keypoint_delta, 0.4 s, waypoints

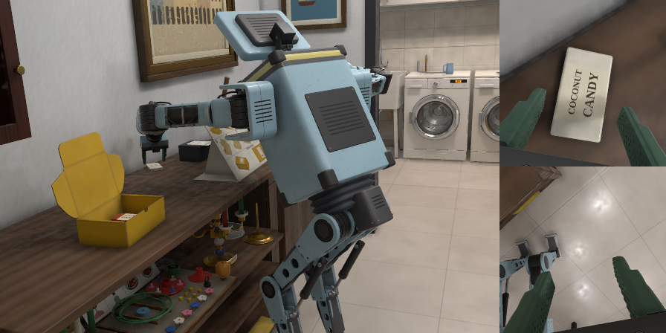R 256 354 2246, 7 100 -3, 75 -3 66, 59. L -437 498 2165, -17 87 46, 94 0 35, 72. Base. Camera 1344, -1 25 97, 100 5 0

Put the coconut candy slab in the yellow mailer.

R500500499 L494528516478500493520499509 B500500500
